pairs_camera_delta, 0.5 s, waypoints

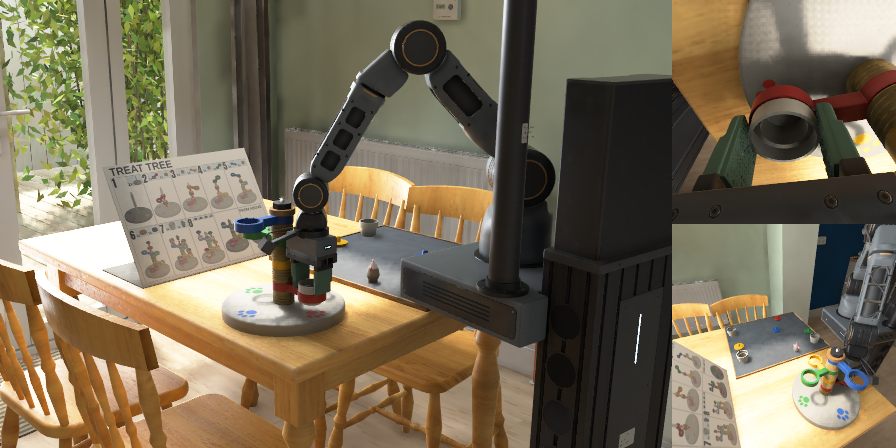R -49 120 1524, 0 97 25, -68 -19 71, 53. Base. Camera 592, 0 -97 -25

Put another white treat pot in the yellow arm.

position x=+0 y=-5 z=-2 rotation rx=-0.1 ry=-0.1 rz=+0.4 grip=+16 | base forward=+0 left=+0 turn_left=+0.0
